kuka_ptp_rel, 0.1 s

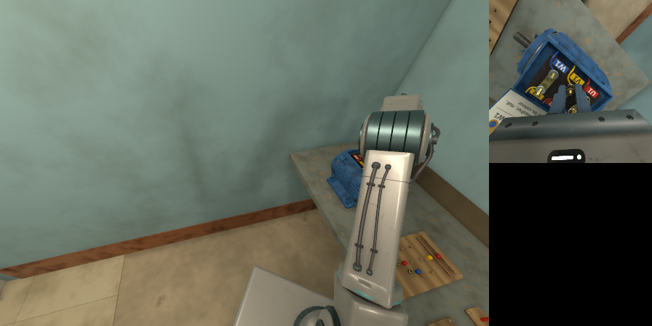R joints -10 47 -31 70 23 69 166, 679 -75 209, 0 0 -100, 13 99 0, 17. Torso joints 544. Base. Camera -2 181 748, 64 26 -73, 38 -92 0

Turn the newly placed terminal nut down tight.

GRIP(27.3)
